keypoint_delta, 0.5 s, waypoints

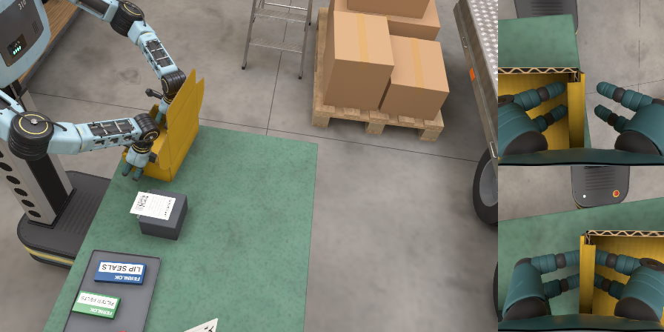R -308 1125 855, -27 96 1, 27 6 96, 3, tips 19 -3 104, 19 16 107, -19 16 108, -19 -4 105. L -234 1126 1102, -21 96 20, 30 -13 94, 36, tips 19 26 111, 19 -27 111, -19 -27 111, -19 27 111. Base. Camera 1135, 4 78 62, 100 -6 0

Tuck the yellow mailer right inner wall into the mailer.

R502512502498500505495499496t500508493i500486488m500486488r500513487 L501507501500499506496501497t500500500i500500500m500500501r500500500 B499501500
